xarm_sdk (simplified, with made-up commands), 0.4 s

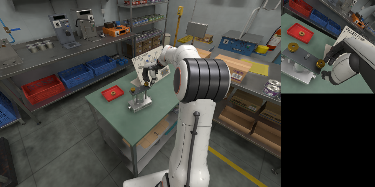R 717 -85 197, -1 1 -100, 94 33 0, 30, tips 22 40 176, 33 92 178, 9 92 178, -14 57 93, -30 56 84. Base. Head -13 42. Camera 23 137 744, 72 -16 -67, -22 -98 0
arm.set_servo_cartesian([717.4, -84.8, 197.4, -179.8, -0.6, 109.2])
arm.set_gripper_position(189)
arm.move_thumb(21.6, 40.5, 176.3)
arm.move_index(33.4, 92.1, 177.8)
arm.move_middle(9.1, 92.2, 177.6)
arm.move_ring(-14.0, 57.0, 93.4)
arm.move_little(-30.1, 55.8, 84.2)
base.move(0.0, 0.0, 0.0)
head.move(-12.7, 42.2)

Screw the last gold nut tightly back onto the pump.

arm.set_servo_cartesian([708.7, -37.5, 198.4, -179.7, -0.5, 109.3])
arm.move_thumb(21.3, 40.9, 176.3)
arm.move_index(33.6, 91.9, 177.9)
arm.move_middle(9.1, 92.4, 177.7)
arm.move_ring(-14.0, 56.8, 93.2)
arm.move_little(-30.5, 55.8, 83.5)
base.move(0.1, 0.1, 0.0)
